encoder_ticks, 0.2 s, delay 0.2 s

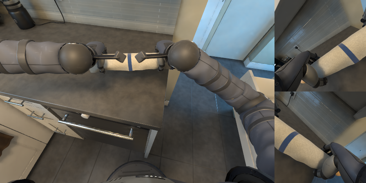R joints 53 32 -50 129 19 -102 58, 525 -115 1037, 30 0 -95, 95 0 30, 50, tips 15 12 124, 21 77 125, 4 77 125, -13 72 122, -28 74 109. L joints 101 42 -102 129 38 -81 94, 525 112 1040, 30 0 -95, -95 0 -30, 52, tips 14 -12 124, 21 -78 125, 4 -79 126, -12 -73 122, -27 -74 109. Torso joints 694. Base. Camera 122 -5 1395, 58 -3 -81, -5 -100 0
2652,2411,1484,3513,2268,885,2713,50,15,12,124,21,77,125,4,77,125,-13,72,122,-28,74,109,3193,2529,893,3513,2486,1123,3120,52,14,-12,124,21,-78,125,4,-79,126,-12,-73,122,-27,-74,109,694,0,0,2048

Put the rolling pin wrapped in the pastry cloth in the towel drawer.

2654,2408,1485,3511,2270,880,2713,35,16,19,124,21,74,125,4,76,125,-13,72,122,-28,74,109,3194,2529,894,3510,2492,1124,3115,36,15,-19,124,21,-74,125,4,-76,125,-13,-73,122,-28,-75,109,694,0,0,2048
